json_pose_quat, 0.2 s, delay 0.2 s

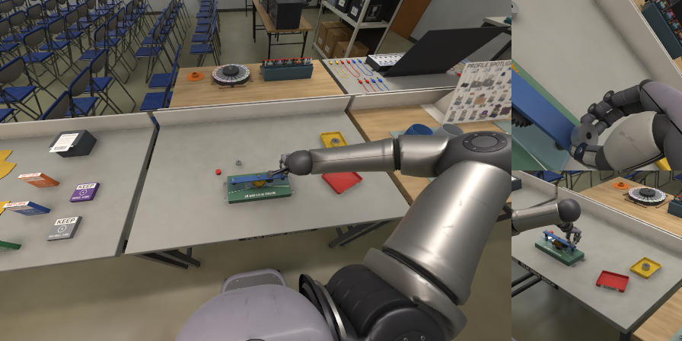R 480 -172 907, -1 0 -100, 99 -10 -1, 17, tips 14 23 104, 21 53 105, 4 54 105, -9 36 47. Base. Head -8 55. Camera 123 -12 1451, 57 -8 -82, -14 -99 0
{"arm": {"position": [0.480, -0.172, 0.907], "rotation": [0.004, -0.742, -0.671, 0.007], "gripper": 0.017, "thumb": [0.014, 0.023, 0.104], "index": [0.021, 0.053, 0.105], "middle": [0.004, 0.054, 0.105], "ring": [-0.009, 0.036, 0.047]}, "base": [0.000, 0.000, 0.000], "head": [-0.138, 0.960]}

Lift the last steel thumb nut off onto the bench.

{"arm": {"position": [0.480, -0.173, 0.909], "rotation": [-0.002, -0.579, -0.815, 0.000], "gripper": 0.002, "thumb": [0.013, 0.040, 0.099], "index": [0.019, 0.045, 0.102], "middle": [0.005, 0.047, 0.102], "ring": [-0.009, 0.037, 0.047]}, "head": [-0.137, 0.958]}
